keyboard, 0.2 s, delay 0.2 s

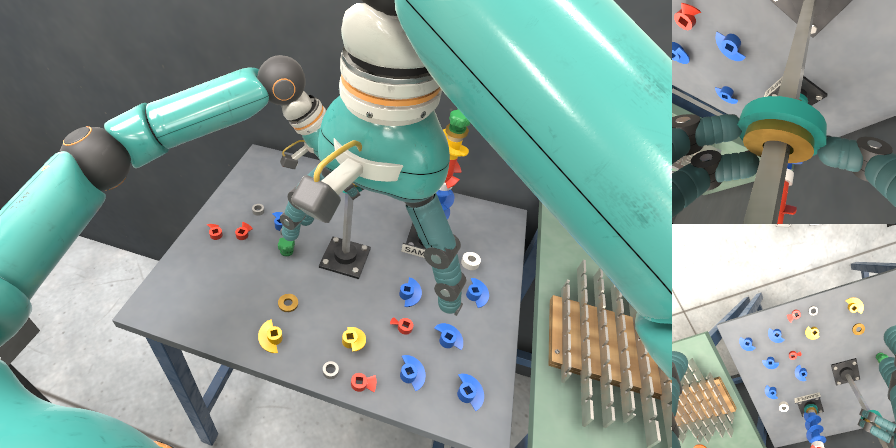R 36 292 244, 0 100 0, -83 0 55, 126, tips 0 -75 146, 12 74 147, -12 74 147. L 52 546 633, 53 85 1, -27 15 95, 39, tips 0 29 129, 12 -32 132, -12 -22 129. Base. Camera 763, 2 72 69, 100 -3 0

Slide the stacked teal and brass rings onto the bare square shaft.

L> f47 x15
